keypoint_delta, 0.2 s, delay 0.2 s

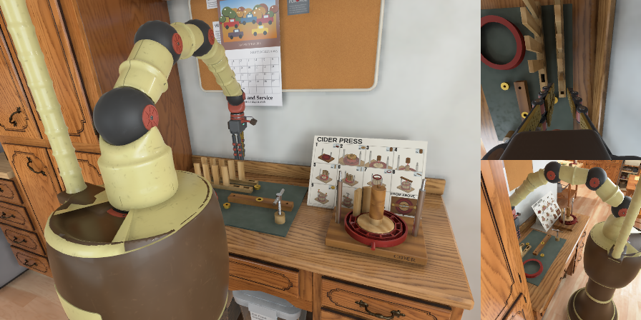R -45 531 1314, -1 100 -1, 42 1 91, 28. Base. Camera 699, -4 39 92, 100 9 0

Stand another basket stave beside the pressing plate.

R497507504499500501498500501 B500500500
